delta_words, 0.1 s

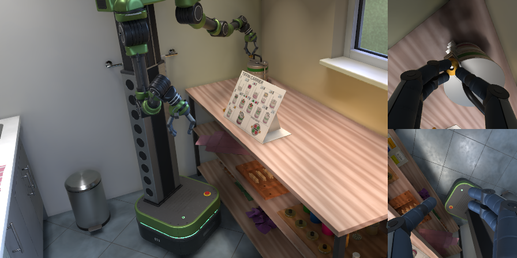R -124 751 1456, -1 100 0, -100 -1 2, 48, tips 0 -33 146, 12 32 146, -12 32 147. L 350 770 2661, -1 100 0, 95 0 -30, 6, tips 0 13 145, 12 -10 147, -12 -11 147. Base. Camera 1762, -4 45 89, 100 9 0

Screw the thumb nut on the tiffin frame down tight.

R right 1 up 1 away 1 tipaway 0 open 1t500500500i500500500m500500500 L down 7 near 1 cw 1 open 4t500500500i500497502m500495502 B500500500
